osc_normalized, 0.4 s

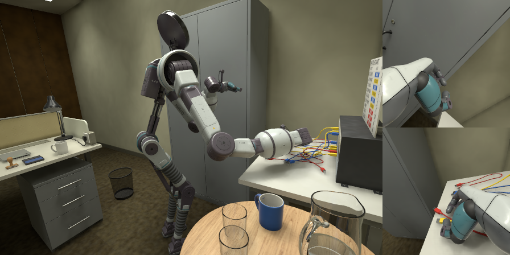R 591 -402 795, -24 68 -69, 92 39 6, 7, tips 24 38 134, 26 78 136, 9 54 93. L 533 -140 1159, 85 -40 -34, -42 -91 0, 7, tips 24 -39 133, 27 -78 135, 9 -54 93. Base. Camera -336 -1244 1251, 38 89 -24, 91 -40 -7

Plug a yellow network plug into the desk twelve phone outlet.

[-0.041, 0.040, -0.040, -0.030, -0.166, -0.129, 0.90, 0.001, 0.004, -0.006, 0.000, 0.000, 0.000, 0.000, 0.000, 0.000, 0.000, 0.000, 0.000, 0.000, 0.000, 0.000, 0.89, 0.000, 0.000, 0.000, 0.000, 0.000, 0.000, 0.000, 0.000, 0.000, 0.000, 0.000, 0.000]
